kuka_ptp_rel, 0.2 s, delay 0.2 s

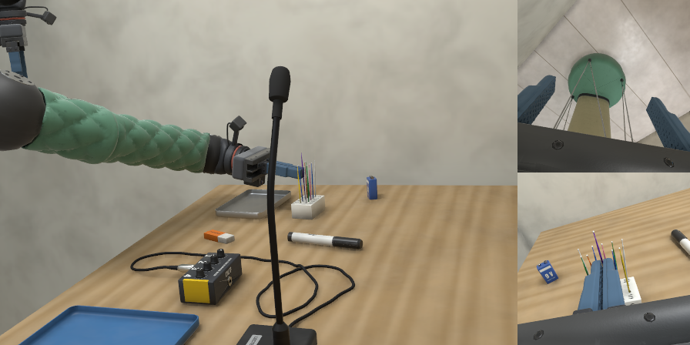R joints 55 35 -81 78 -18 -86 -73, 966 -358 86, 71 -68 -17, -69 -72 0, 2. L joints 140 8 -143 141 105 -29 100, 443 37 306, 0 0 -100, 0 -100 0, 110. Torso joints 804. Camera 579 -1492 369, 26 94 -23, 96 -28 -8

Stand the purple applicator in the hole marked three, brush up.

R: PTP_REL {A1 -0.26, A2 -0.25, A3 -0.07, A4 -0.64, A5 -0.23, A6 0.33, A7 0.39}
R: GRIP(5.0)
